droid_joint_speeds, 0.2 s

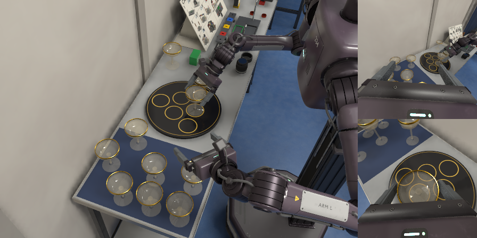R joints -7 26 -5 107 -51 -37 -148, 483 -152 116, 51 42 -75, 63 -77 -1, 103. L joints -21 54 40 116 -67 26 -133, 455 301 383, 55 -76 -34, -82 -57 -3, 110. Torso joints 848. Camera 443 878 1178, 7 -64 -76, -99 -11 1

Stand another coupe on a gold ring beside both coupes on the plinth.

[-0.01, 0.03, 0.04, 0.07, -0.08, -0.01, 0.09, 0.06, 0.00, 0.00, 0.00, 0.00, 0.00, 0.00, 0.00, 0.00, 0.000]
